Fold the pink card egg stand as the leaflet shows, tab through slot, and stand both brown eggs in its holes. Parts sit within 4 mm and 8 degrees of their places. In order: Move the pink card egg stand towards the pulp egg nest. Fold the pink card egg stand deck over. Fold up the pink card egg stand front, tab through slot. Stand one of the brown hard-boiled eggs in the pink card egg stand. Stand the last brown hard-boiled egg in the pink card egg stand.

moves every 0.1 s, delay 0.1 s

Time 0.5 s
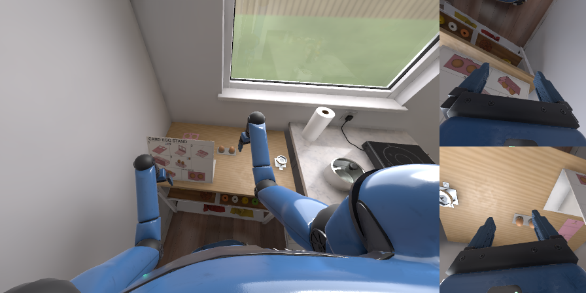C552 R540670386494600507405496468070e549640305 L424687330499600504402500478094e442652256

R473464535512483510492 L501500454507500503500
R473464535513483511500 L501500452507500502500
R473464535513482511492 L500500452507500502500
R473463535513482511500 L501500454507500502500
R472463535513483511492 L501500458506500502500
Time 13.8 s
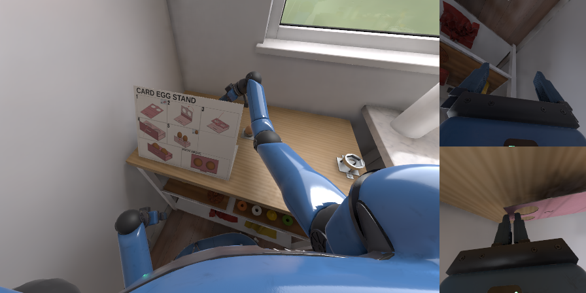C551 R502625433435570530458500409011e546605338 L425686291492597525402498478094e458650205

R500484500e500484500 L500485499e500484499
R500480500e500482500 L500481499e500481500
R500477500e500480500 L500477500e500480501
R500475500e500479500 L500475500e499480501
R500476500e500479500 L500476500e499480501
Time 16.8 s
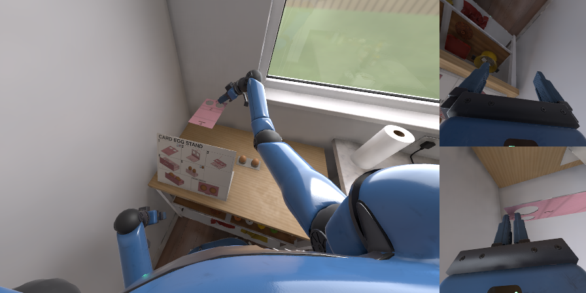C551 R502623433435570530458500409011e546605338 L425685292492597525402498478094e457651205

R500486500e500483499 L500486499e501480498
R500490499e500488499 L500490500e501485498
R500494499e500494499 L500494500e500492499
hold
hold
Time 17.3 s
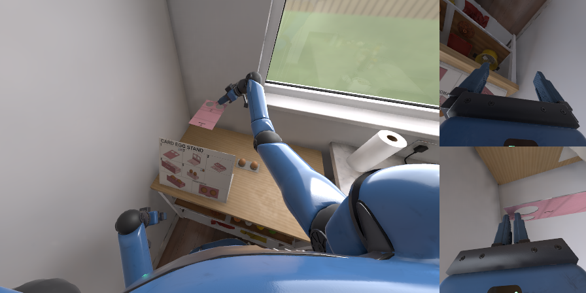C551 R502625433435570530458500409011e546604338 L425687291492597525402498478094e458649205

hold
B500498494
B498494481
B496490467
B495486454
B494483443
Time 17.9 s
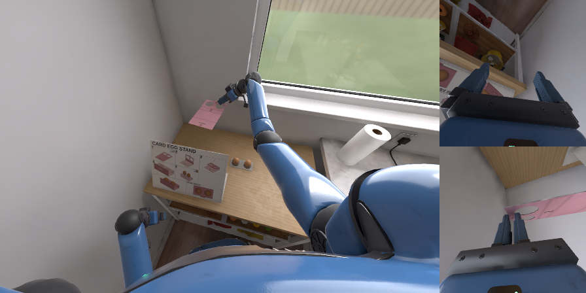C551 R502625433435570530458500409011e544604339 L426687291492597525402498478094e459649204

B493481435
B492480431
B492480431
B492481434
B493483441
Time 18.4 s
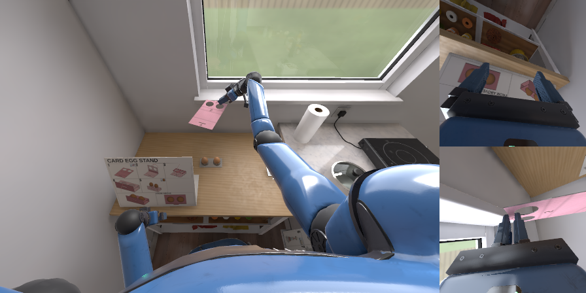C552 R502625433435570530458500409011e546604338 L425687291492597524402497478094e457650204

B495486451
B496489463
B498493477
hold
hold
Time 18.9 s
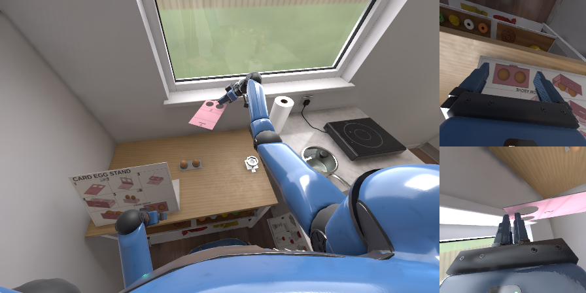C551 R501625433434569530458500409011e544604338 L424686291492597524402497478094e456650205

hold
hold
hold
hold
R501505495
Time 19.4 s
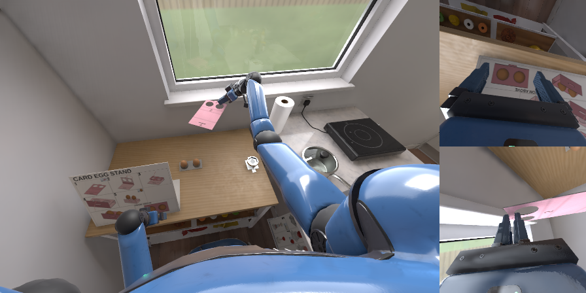C551 R502625433435570530458500409011e546604338 L425687291492597525402498478094e458650205

R499512488500499500500
R497520479500497500500
R497527472500496500500 L500500500
R497534467500496500500 L506498503500504501500
R498536464500496500500 L513496506499508502500
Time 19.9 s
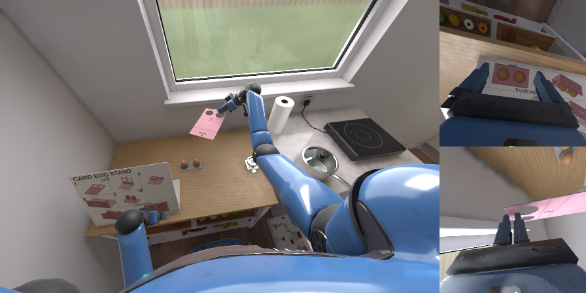C551 R501636422434570527462500407011e546615331 L426687292492597524402497479094e458650205

R498537463500496501500 L523493511498514503500
R497537463500495501500 L531490516498520504500
R497537464500495500500 L536489519498524504500
R497537464499496500500 L538489520497525504500
R497538463499496500500 L539489521497525504500
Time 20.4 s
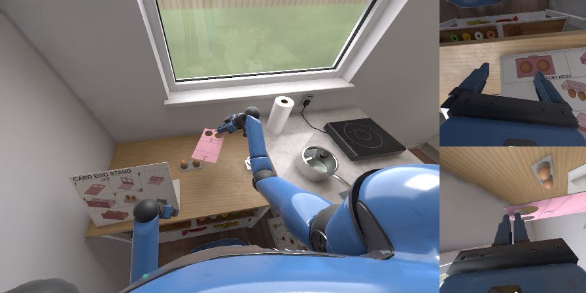C551 R500656402431569522470501405011e547634314 L441682300493597523401490514094e449652209

R498537464500495500500 L539489521497525504500
R498537464500495500500 L536491523497526504500
R498537463500496500500 L532494526497526504500
R498537463500496500500 L526498530497526503500
R498537464500496500500 L522502533497526502500
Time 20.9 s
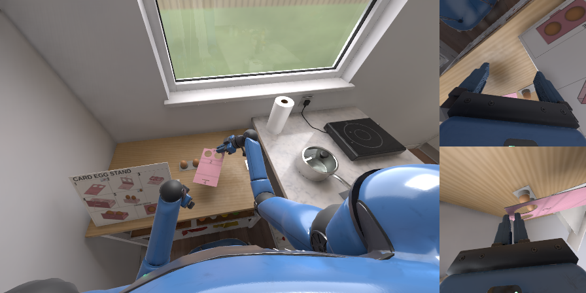C551 R498677382430570516477500403010e548646295 L460678313495598520421484559094e446655229

R498534470500496500500 L518504533498524502500
R498519483 L510502520499514501500
R499505495
hold
R500499499 L500499499500500500500
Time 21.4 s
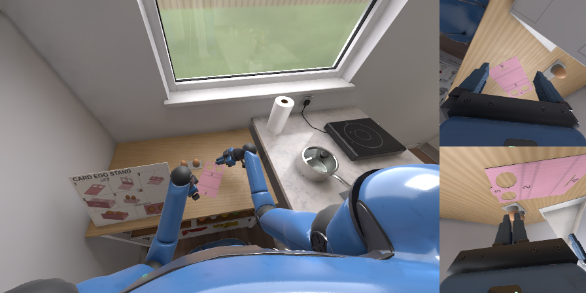C552 R498689371429569513482500402010e549650284 L466679324498598518440485579094e449654242

B504499497
R500500500 L500500500 B512498491
B519496486
B521496485
B517497488
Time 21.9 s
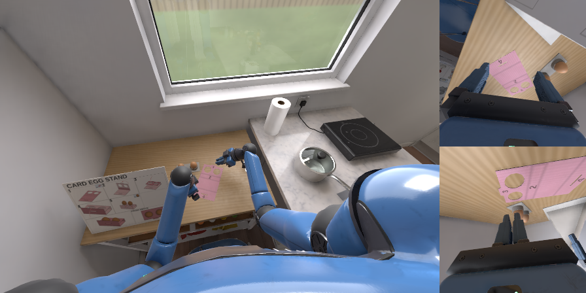C551 R498689372429570514482501402010e548651284 L466679324498598518441484579094e449654242

B510498493
hold
hold
hold
hold
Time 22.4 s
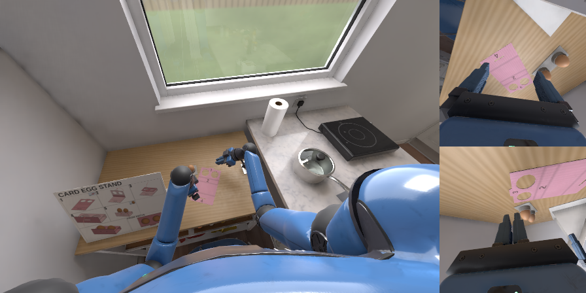C551 R498688372429569514482501402010e549651285 L466678324498598518441484579094e449654244

hold
hold
hold
hold
hold
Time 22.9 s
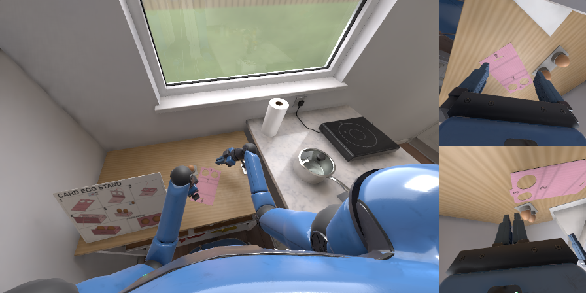C552 R498689371429570513482500402010e549650283 L466679323498598518441485579094e449654242

R500500496497502501521 L502502504499504500500
R499503493494505502516 L505506513498509501500
R498506488490510503500 L510511523496515502500
R497508483485513505512 L513514529494520502500
R497508480483515506500 L515517533494523502500
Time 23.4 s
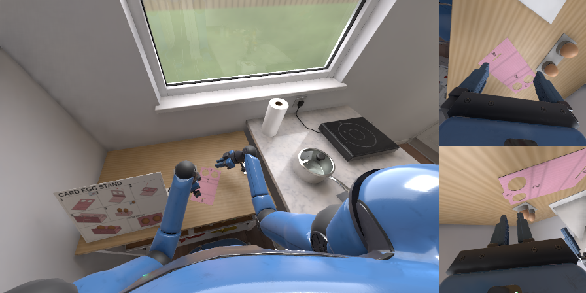C552 R497691367428568513471488405022e549651281 L469683331499599513456488589094e451653249

R497508478482516506496 L515521534494525502500
R497508477482516506500 L516525533495526502500
R497508478482516506496 L516527532496526502500
R497508478481516506500 L516527533496524501500
R497508478481516506496 L517525533496521501500
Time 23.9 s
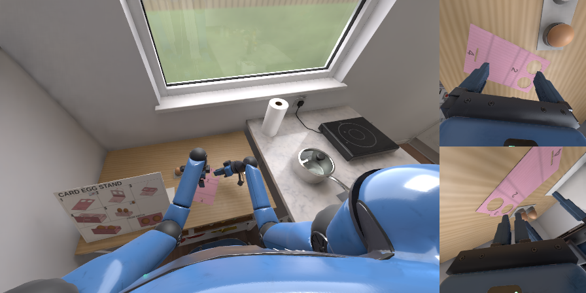C551 R495695355425564513448453428014e550654270 L478696349499600502503498600094e457647269

R497509478482516506500 L517521530497515500500
R497509478482516506500 L516517526498509500500
R497508478482516506500 L511514516
R496508478481516506491 L505512507500500499500
R496508478481517506500 L501510502
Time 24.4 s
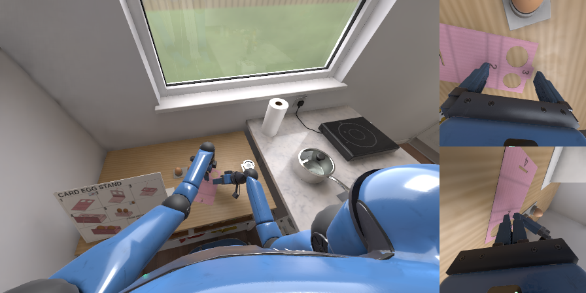C552 R494700343422561514438428468002e552655257 L485707362498600497523504597094e463634288

R497508478482516506500 L500506501
R498509481484514506500 L500503500
R498509485487512505500
R498510489491508503500
R499510493495505501500
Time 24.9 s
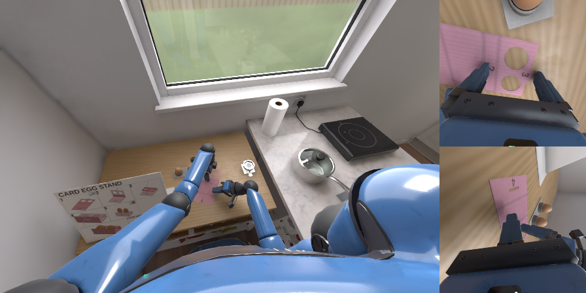C551 R492705333420557518443418508000e554654246 L486709363499600497522503597094e464633290

R500509497 L500500500
R500509499
R500506501
R500504501500500500500
hold
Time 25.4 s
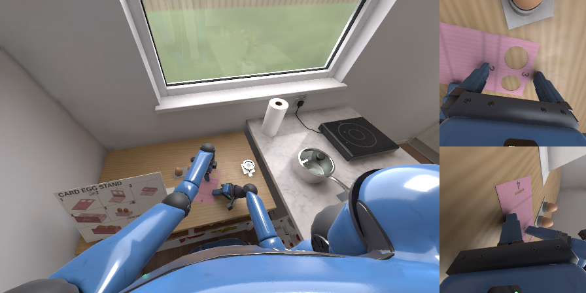C551 R492709332420557519444418512000e554654245 L486709363499600497522503597094e464633290

R500504500
hold
hold
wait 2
L500500502
hold
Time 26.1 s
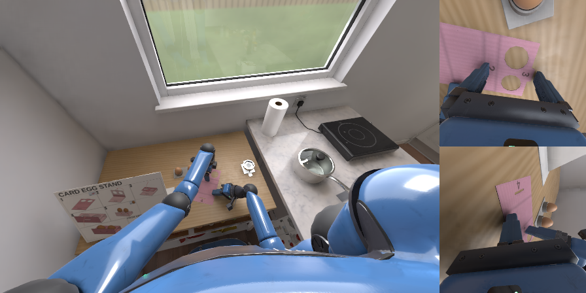C551 R492709332420557519445418512000e554654246 L486709363499600497522503597094e464633290

hold
hold
L499505502500503500500
R500505500 L498510502500506500500
L497507500
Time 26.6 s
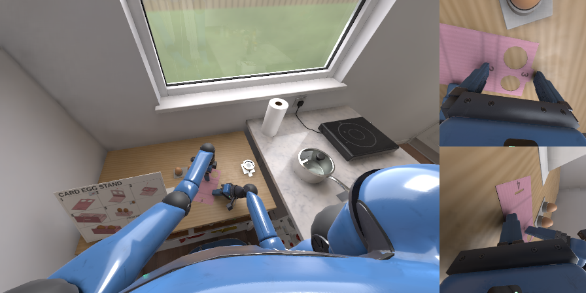C551 R492709332420557519445418512000e554654246 L485711364499600497525503597094e464631292

L498503497
L498503495
L498502495499500500500
L499500496497500494500
L500499498496499489500
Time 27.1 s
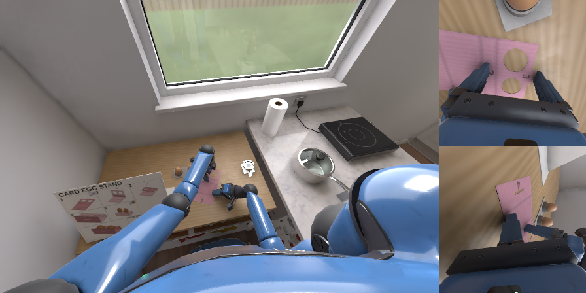C551 R492709332420556519445417512000e554654246 L485711363500600498527502596094e463634289

L501499499497495492500
L503499498498490497500
L503496498499493501500
L501492498499498503500
L500488497500499505500
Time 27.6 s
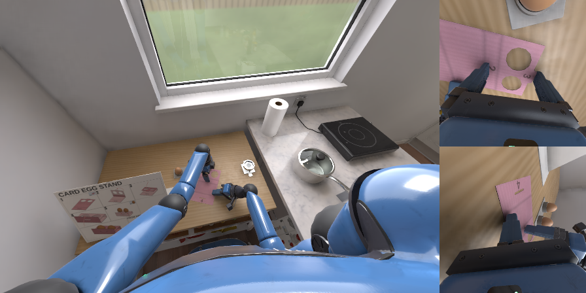C551 R492709332420557519445418512000e554654246 L486710362510599496518502598094e461634289

L499485495500500507500
L498483492500502507500
L497481490500504505500
L496480486500504503500
L495479483499503501500
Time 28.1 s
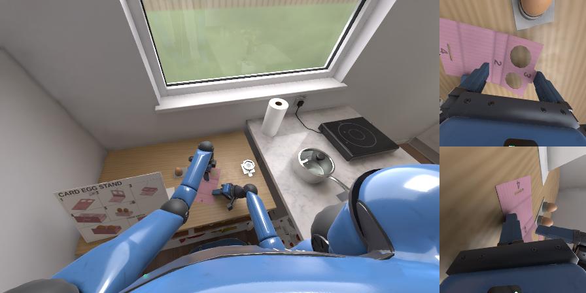C551 R492709332420556519445417512000e554654245 L485700360500600497520503598094e462637285

L495481480499502500500
L495484479501501500500
L495487477501500500500
L494489476501500499500
L494492476
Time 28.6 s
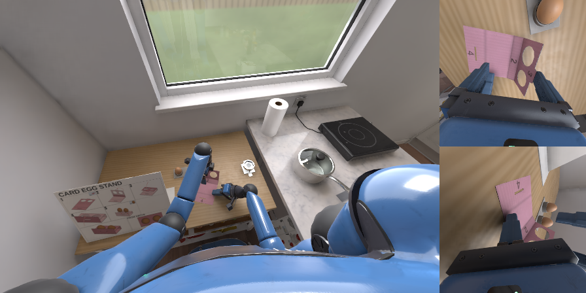C551 R492709332420557519445417512000e554654246 L482690349499600500522501597094e459644274

L495495478500500500460
L497503488499500501460
L499511498499500500460
L501516505499500500460
L502517508500500500460
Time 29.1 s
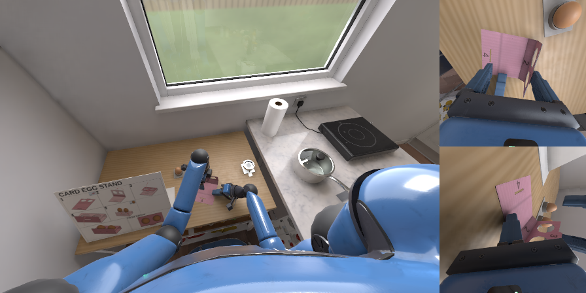C551 R492709332420557519445418512000e554654246 L480690341500600500522500597074e457648266

L502511511501500500460
L502504512502500500460
L503500514502500499469
L503500514502500499500
L502502511501501500500
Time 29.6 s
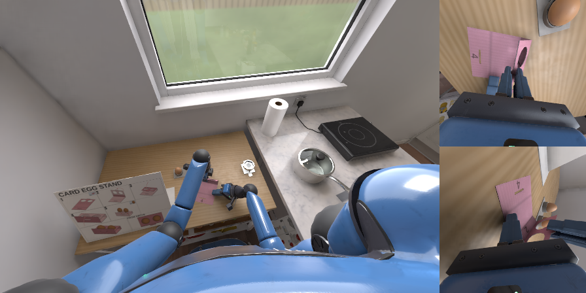C551 R492709332420557519445418512000e554654246 L482694348501600504522496597006e458646270

L502503508500501500500
L502503506500501500500
L501504504
L501503502
hold
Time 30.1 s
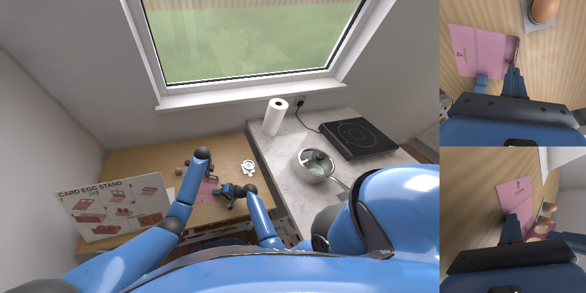C551 R492709332420557519445417512000e554654246 L483694353501600508522492597000e459645273

L500501499499501500500
hold
hold
L499500497506500499500
L498499494514500497500
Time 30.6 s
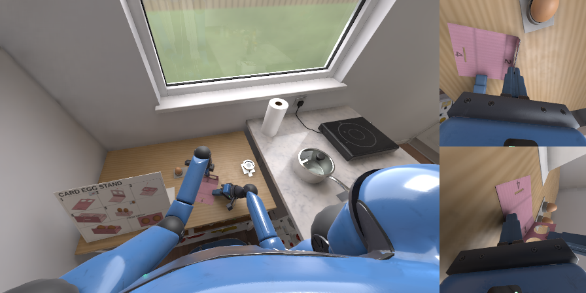C551 R492709332420557519445418512000e554654246 L483694353501600508522492597000e459645273

L497498491517500496500
L497498491517500496500
L497499491517500496500
L497500491516500497500
L497501491516500497500
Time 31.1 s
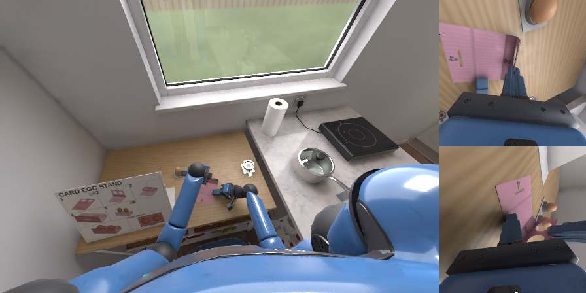C551 R492709332420557519445417512000e554654246 L482693348508592538520461590000e453653252

L497502491516500496500
L497502490517500496500
L497503490517500497500
L497504491516500497500
R501505500 L497505491516500496500
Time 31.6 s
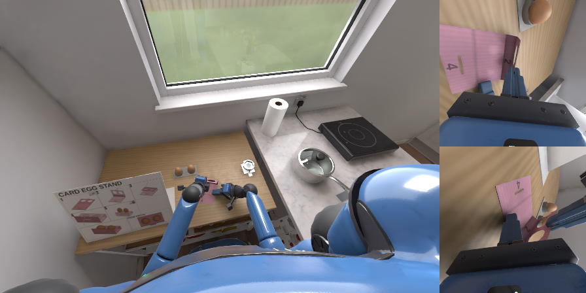C551 R492709332420556519445417512000e554654246 L481694343514574565516433573000e445655229

L497505491516500497500
L497506491515501497532
L498504495509501498500
hold
hold
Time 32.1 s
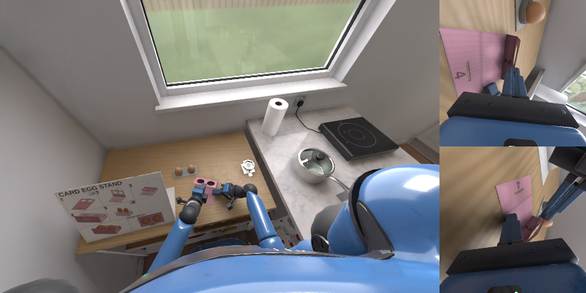C551 R492709332420556519445417512000e554654246 L480696338518553583512415551000e440653216

hold
hold
L500502499
L499508496499500500500
L499513493498500500500
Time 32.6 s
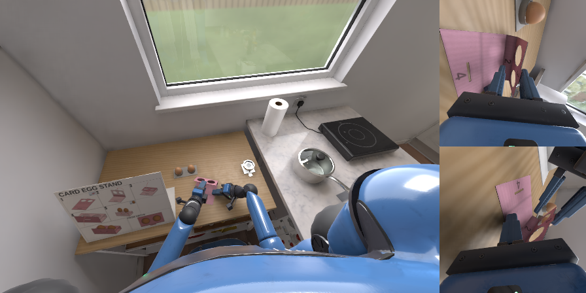C551 R492709332420556519445417512000e554654246 L479697338518553583512415552032e440653216

L498512492498500501500
L498509492497500501500
L498508492
L499508493498500500500
L499509494
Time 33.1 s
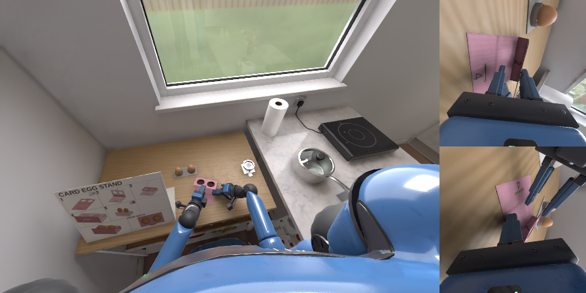C551 R492709332420556519445417512000e554654246 L479702333518556581512417555032e439652214

L499510495
L499509496
R501504500 L499507498
R501502501499499499500
R502498501 L499506499498500501500
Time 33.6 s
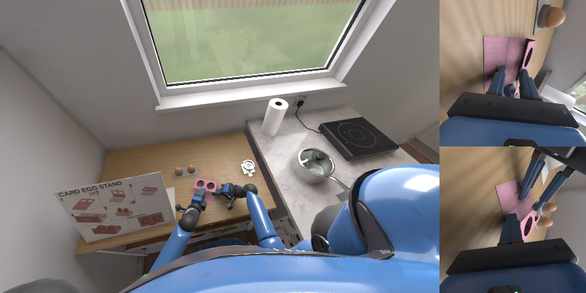C551 R492709332420556519445417512000e554654246 L478706331518556581512417555031e438652213

R508493500
R515488498
R517485497
R516483497500499499525
R508483498
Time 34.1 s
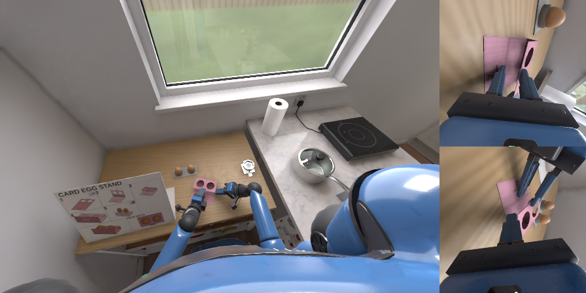C551 R497704331420557518444418513000e553654243 L478706331518556581513417555031e438652212

R499485501500500500500
R496491501
L499505499
hold
R500500501
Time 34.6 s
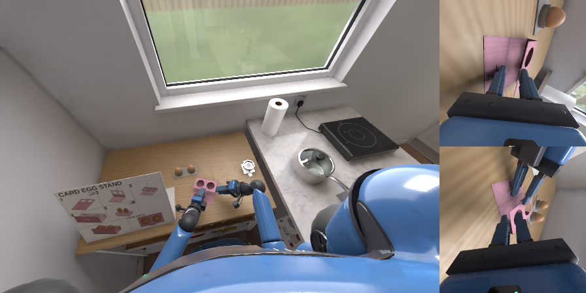C551 R499698331420558517444418512025e553653242 L478706331518556581513417555031e438652212

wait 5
R499500501
hold
hold
hold
R494505503
R488510505
